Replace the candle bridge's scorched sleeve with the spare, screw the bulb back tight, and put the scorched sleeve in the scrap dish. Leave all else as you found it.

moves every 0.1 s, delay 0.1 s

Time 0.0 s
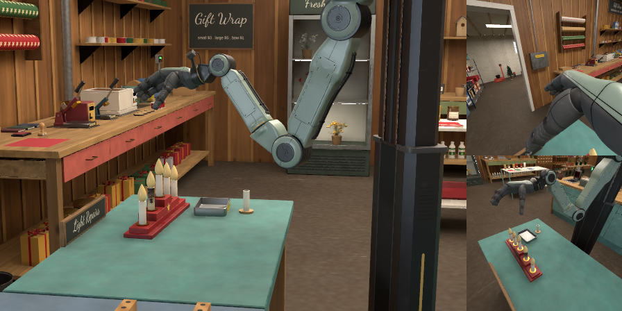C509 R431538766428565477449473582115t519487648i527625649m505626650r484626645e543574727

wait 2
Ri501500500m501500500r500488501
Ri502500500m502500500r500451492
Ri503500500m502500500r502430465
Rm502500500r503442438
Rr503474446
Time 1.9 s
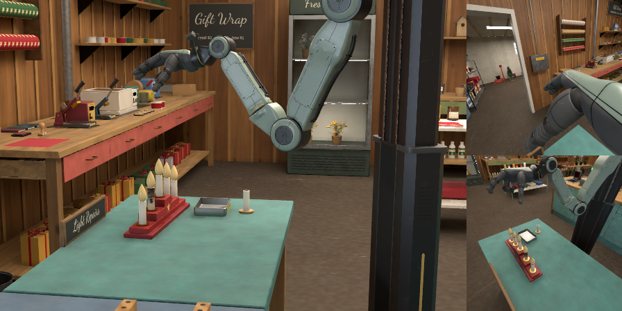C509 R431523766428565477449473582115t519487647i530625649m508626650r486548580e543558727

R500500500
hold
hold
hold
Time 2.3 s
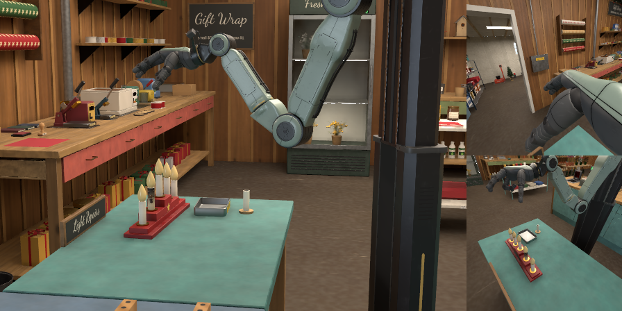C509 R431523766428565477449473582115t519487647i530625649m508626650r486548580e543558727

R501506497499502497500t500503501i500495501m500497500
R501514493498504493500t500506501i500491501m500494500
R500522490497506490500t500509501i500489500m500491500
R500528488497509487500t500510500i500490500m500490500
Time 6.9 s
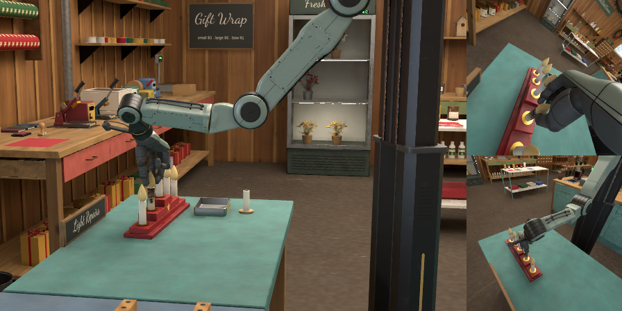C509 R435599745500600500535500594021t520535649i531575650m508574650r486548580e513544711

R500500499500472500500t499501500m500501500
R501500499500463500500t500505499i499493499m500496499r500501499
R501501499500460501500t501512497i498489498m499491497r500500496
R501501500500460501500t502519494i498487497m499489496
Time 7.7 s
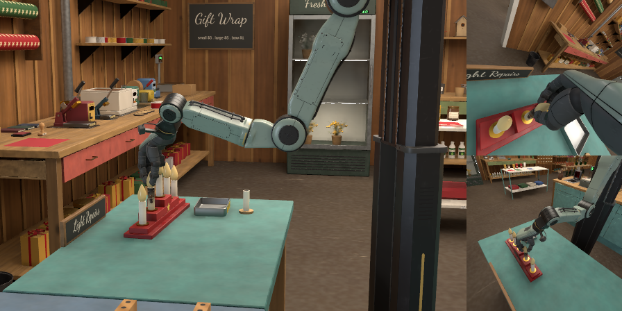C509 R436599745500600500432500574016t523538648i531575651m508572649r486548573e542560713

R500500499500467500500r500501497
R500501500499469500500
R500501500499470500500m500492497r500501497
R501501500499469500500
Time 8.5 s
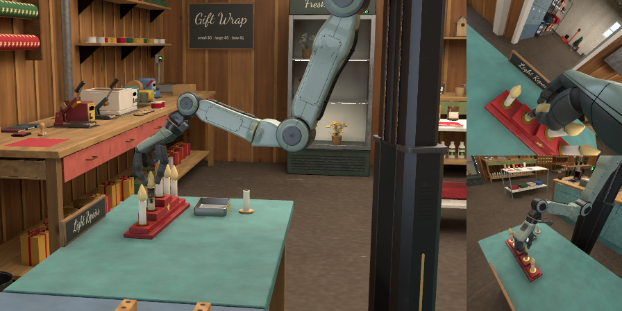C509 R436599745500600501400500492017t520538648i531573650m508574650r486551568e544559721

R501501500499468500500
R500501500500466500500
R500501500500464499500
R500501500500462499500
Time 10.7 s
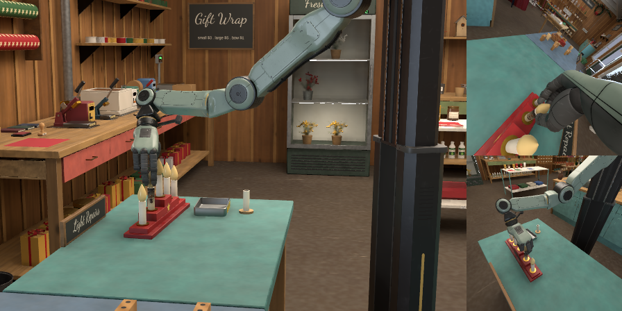C509 R435599745500600500493500400021t519535648i531575650m508575650r486551567e510535740

R501500500500530500500t500495500i499507499m500506499r500498506
R501500500500535500500t501497501i499505500m500505500r500497507
R501500500500536500500m500502501r500498508
R500500499500538501500t500501500r500500506
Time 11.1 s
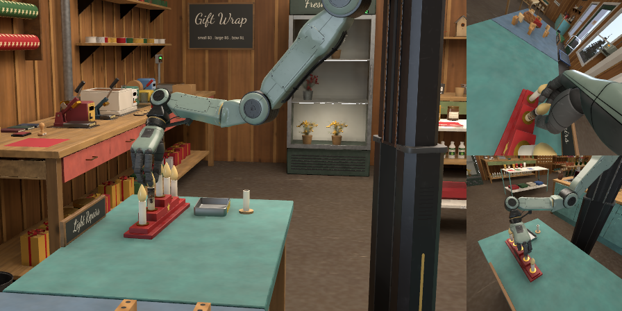C509 R436599745501600500444500417032t519530649i531581650m508582650r486548575e525547735

R500501499501540501500t500501500i500499500m500499500r500500505
R501500499501538500500
R501500499500536500500
R500500499500535501500
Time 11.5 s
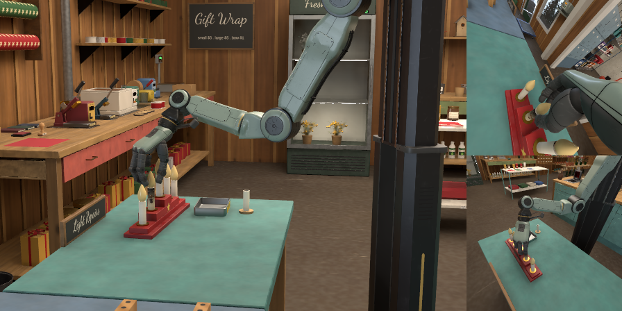C509 R436599745501600500410500456031t519531649i531581650m508581650r486548579e539557726

R499500500501533500500
R499500499501531500500
R500501499501531500500
R500501499501531500500
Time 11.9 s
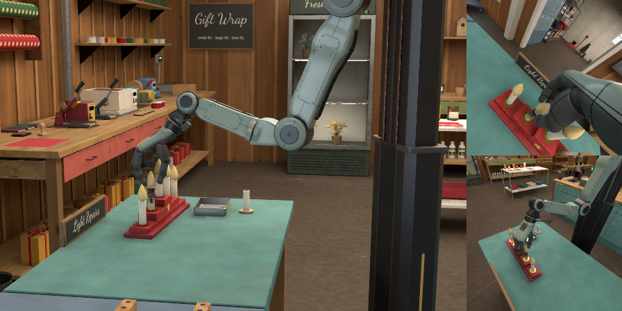C509 R436599745500600499401500511030t519531649i531581650m508581650r486548580e546560719

R500500499501531500500
R499500499500530500500
R499501499500530500500
R499501500501531500500
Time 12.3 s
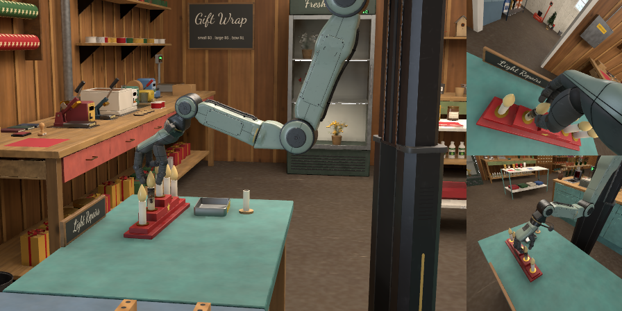C509 R436599745500600499417500555030t519531649i531581650m508581650r486548580e546561715

R500500500501533499500
R500500499500533499500
R499500499500534499500
R499500499500536499500
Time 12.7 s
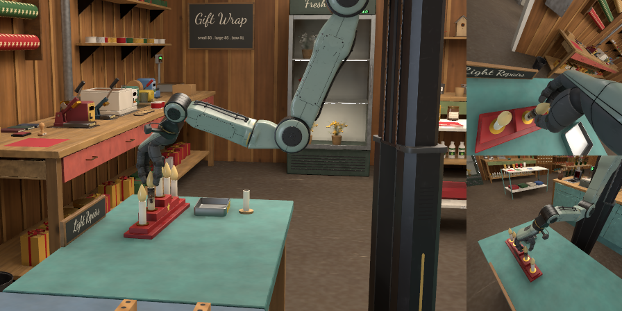C509 R436600745500600499448500586030t519531649i531581650m508581650r486548580e538558712

R499500499500537499500
R499500500500539499500
R499500500500540499500
R499500499500539499500
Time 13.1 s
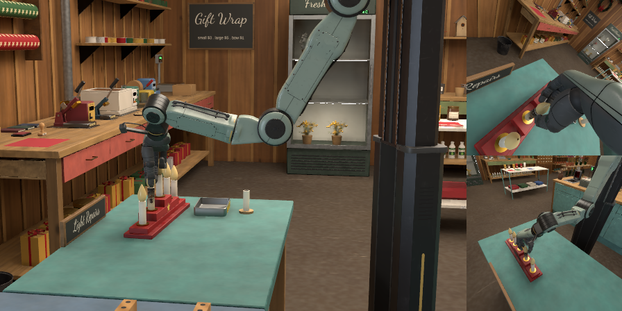C509 R436599745499600500504500600030t519531649i531581650m508581650r486548580e522550710

R499499500500532499500
R499498500500522499500
R500498500499512499500
R500499500499504499500
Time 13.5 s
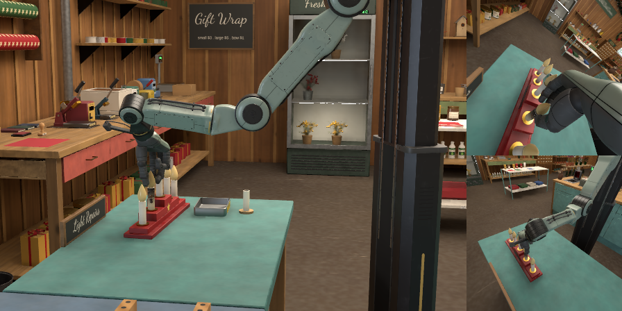C509 R435599745499600500546500589030t519531649i531581650m508581650r486548580e511542711

hold
hold
R499500500500499500500t500502500i500497500m500499500
Rt500505500i500494500m500495500
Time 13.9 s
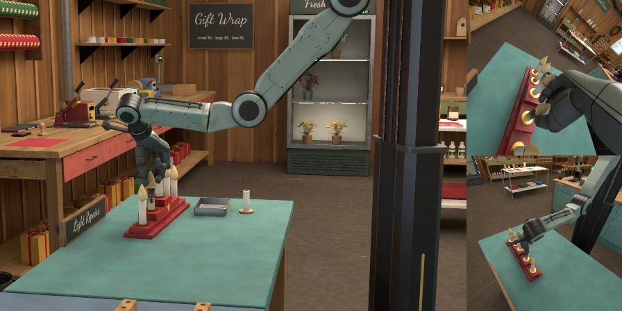C509 R435599745500600500547500588030t519531649i531580650m508581650r486548580e511541711

R500500499500498500500t500505500i500494500
R501500499500497500500t500505500i500494500m500495500
R501500500500491500500t500505500i500498500m500499500
R500500499500483500500t500501499i500497499
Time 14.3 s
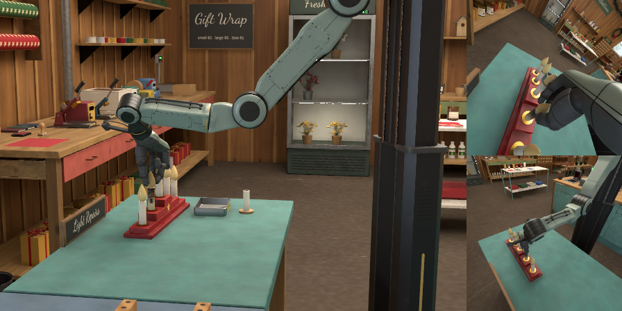C509 R435599745500600500543500590020t520536649i531575651m508576650r486548580e513543711

R500500499500473500500t500506498i499495498m500497499r500501499
R501501500500464500500t500510497i499492498m500494498r500500496
R501500500500461500500t501512496m500493497
R501500500500461501500t501512497i499493498r500500496
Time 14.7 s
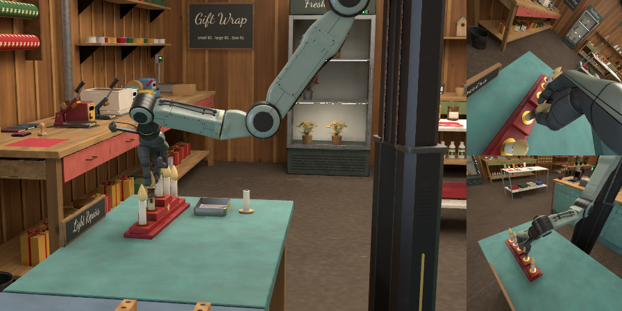C509 R435599745501600500498500600018t520537648i531574650m508575650r486548577e527553710

R501500500500461501500i499492498r500500497
R501500500500463501500r500500497
R501500500500465501500t501512497r500501497
R501500500500467501500r500501497
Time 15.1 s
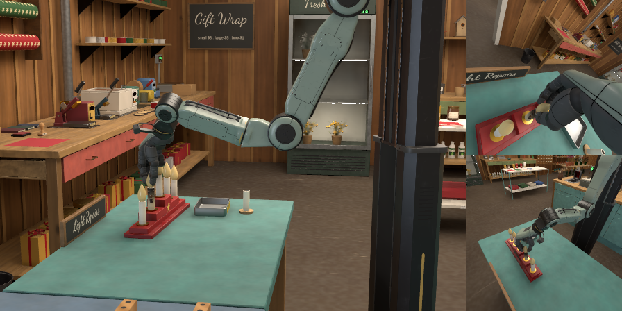C509 R435599745500600500444500583018t520538648i532573651m508575650r486548573e541559713

R501500500499468500500
R500501500499468500500i498493497r500501497
R500501501499469501500
R501500501499469501500
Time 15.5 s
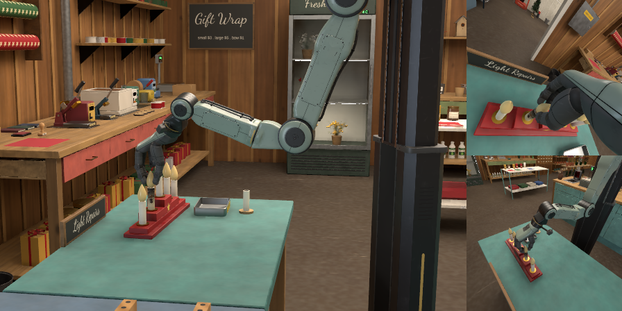C509 R436599745500600500409500541018t520538648i531573650m508575649r486550569e546561716

R500500501500469500500r500502499
R500500501500469500500
R500500501499469500500
R500500501499469500500
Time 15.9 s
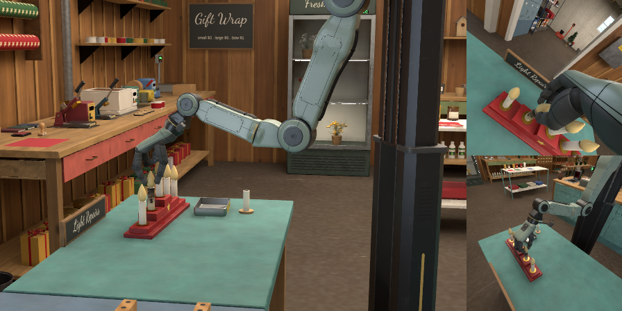C509 R436599745500600500400500494018t520538648i531574650m508575649r486552568e544560721

R500500501499468500500
R499501501499466500500
R499500501500464499500
R499500501500463499500
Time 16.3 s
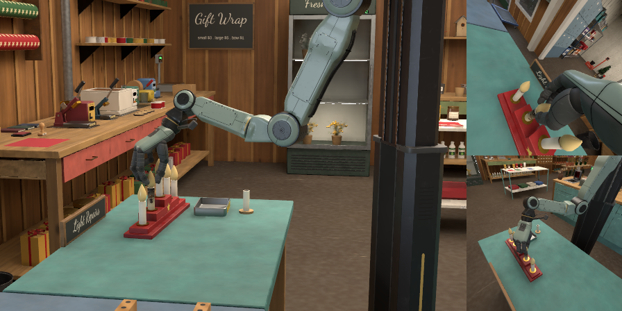C509 R436599745500600501416500445018t520538649i531574650m508575649r486552568e535554729

R499501500499461499500
R499501501499461499500
R499500501499463499500
R499500500500464499500
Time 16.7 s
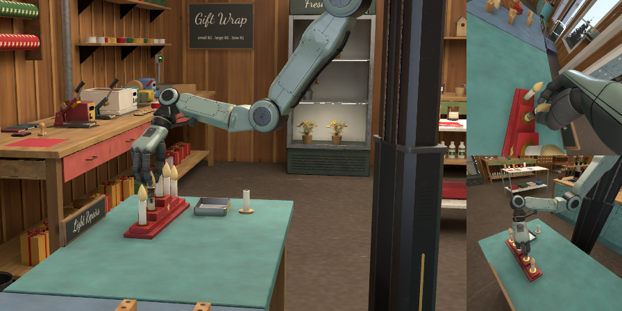C509 R436599745500600500454500411018t520538649i531574650m508575649r486552568e520543737

R499501500500467499500
R499500500500474499500
R499500500500482499500
hold
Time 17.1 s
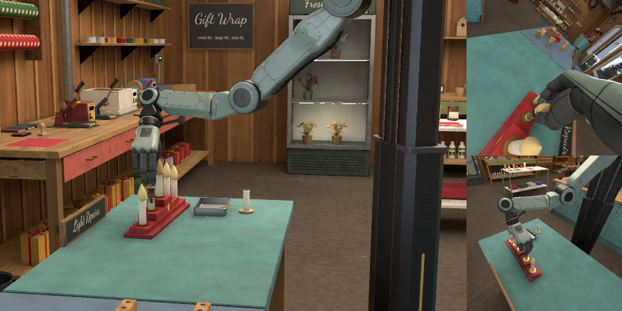C509 R435599745500600500500500400018t521538649i531574650m508575649r486552568e508532740

R500500500500498499500
hold
hold
R500501500500501500500t499507498i499495499m500497499
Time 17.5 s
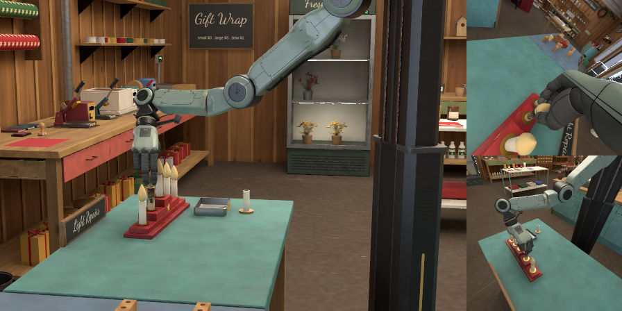C509 R435599745500600500502500400018t521538649i531574650m508575649r486552568e507531740

R500501500500503500500t500501500i500499500m500499500
R500500500500510500500t500499500i500501500m500501500
R500501500500517500500
R500501500500525500500t500499500i500501500m500501500
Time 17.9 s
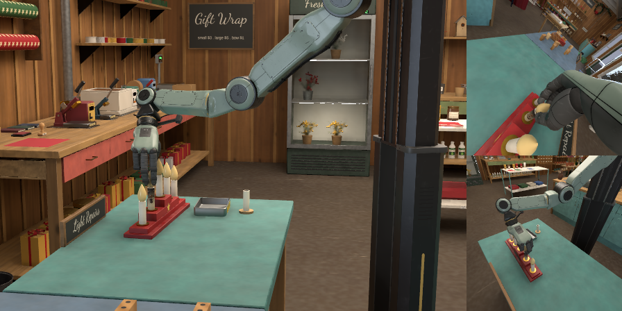C509 R435599745500600500491500400021t520536649i531575650m508576649r486552568e511536739

R500501500500532500500i500501500m500501500
R501500499500535500500t501496500i500504500m500504500
R501500499500537500500t501496500
R501500500500539500500m500502500
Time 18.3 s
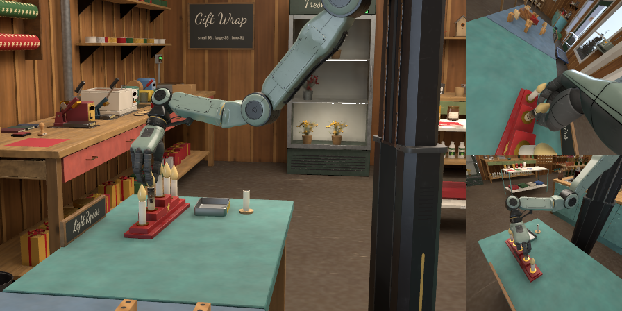C509 R435599745500600500445500416026t521533649i531578650m508578649r486552568e526548734

R501501500500539501500t499499500i499502500m500501500r500498505
R501501499500537501500r500499506
R501500499500536500500r500499506
R500500499501535500500r500499506
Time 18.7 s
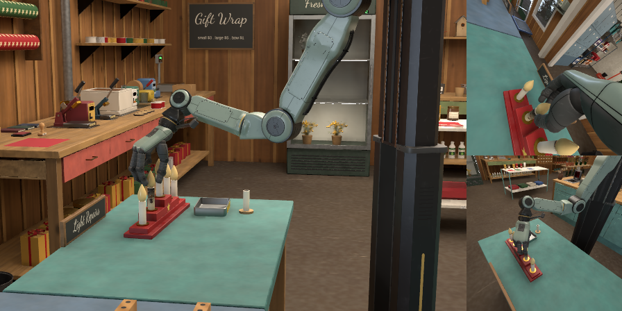C509 R436599745500600499408500460030t520531649i531581650m508580649r486551573e539557725

R500501499501533500500r500498505
R500501499501531500500r500498504
R500500499501531500500
R499500499500531500500
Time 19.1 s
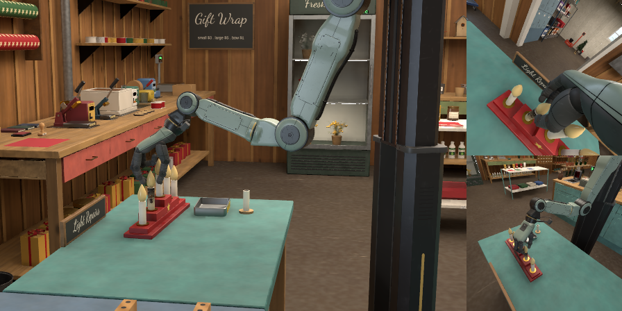C509 R436599745500600500400500510030t520531649i531581650m508580649r486548579e546560718

R499500499500530500500
R500501499501530500500
R500501499501531500500
R500501499501532499500
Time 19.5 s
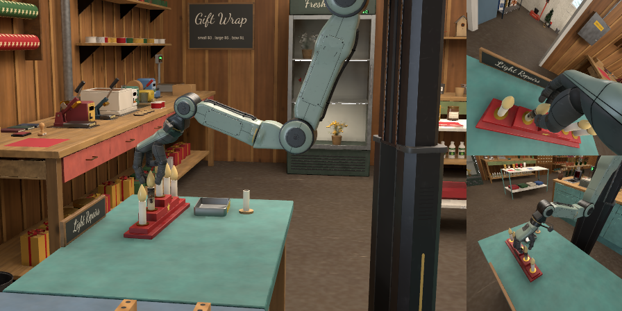C509 R436599745500600499416500554030t520531649i531581650m508580649r486548579e545561714

R499500500500533499500
R499500500500533500500
R499501499500535499500
R499500499500537499500
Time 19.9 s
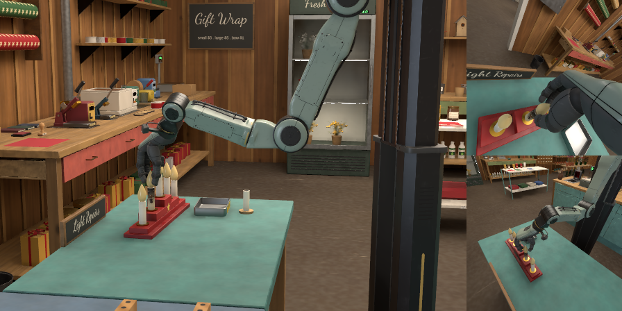C509 R435599745499600499459500591030t520531649i531581650m508580649r486548579e537558712

R499499500500538499500
R499500500500539499500
R499500499500540499500
R499500499500537498500
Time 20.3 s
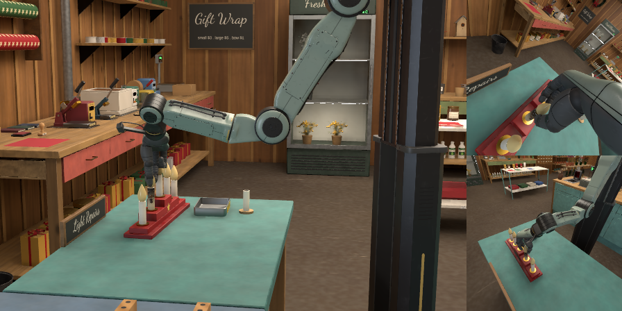C509 R435599745499600500518500598030t520531649i531581650m508580649r486548579e520549710

R500499500500528498500
R500498500499518499500
R500499500499509500500
hold
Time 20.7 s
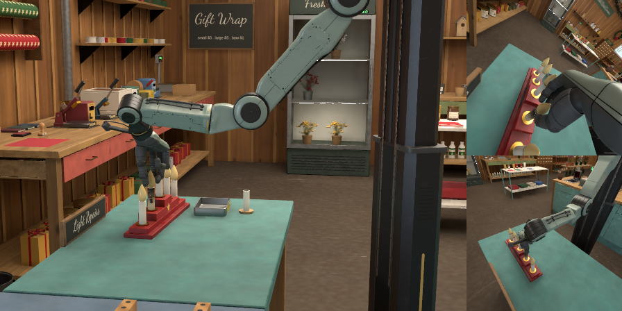C509 R435599745500600500547500588030t520531649i531581650m508580649r486548579e510541711

hold
hold
R500500500500499500500t499503500i500496500m500498501
Rt499506500i500494500m500496501
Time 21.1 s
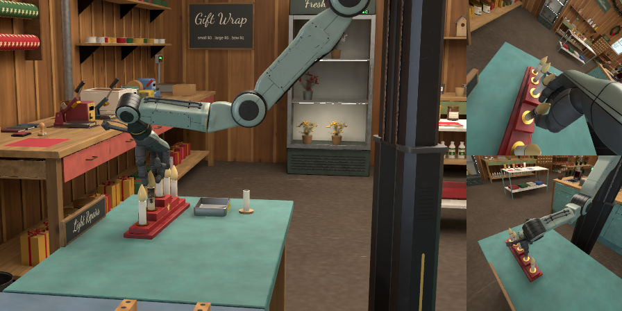C509 R435599745500600500547500588030t520531649i531581650m508580649r486548579e511541711

R500500500500498500500i500494500m500495500
R500499500500496500500t500505500i500493500m500494500
R500500499500491500500t500500499i500498499m500499499
R500500499500484500500t501505498i500497498m500497498
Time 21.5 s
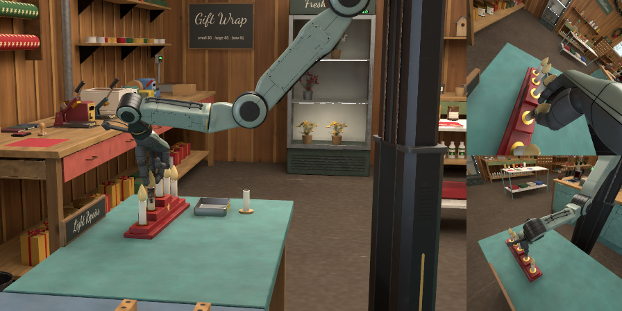C509 R435599745500600500542500591020t519536649i531575651m508576651r486548579e513543711

R500500499500473500500t501510497i499495498m500495497r500500497
R501500499500464500500t501513497i499493498m500493498r500500496
R501500499500461500500
R501500500500461501500t501511497r500500497
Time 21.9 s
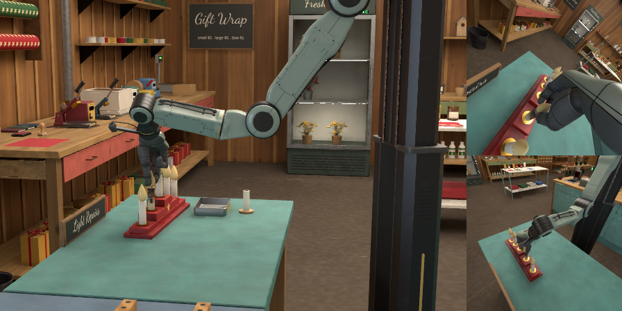C509 R435599745501600500491500600018t520538648i531574650m508576650r486548576e527553710

R501500500500461501500r500500497
R500500500500462501500r500501497
R500500500500465501500r500501497
R500500500500467500500r500501497
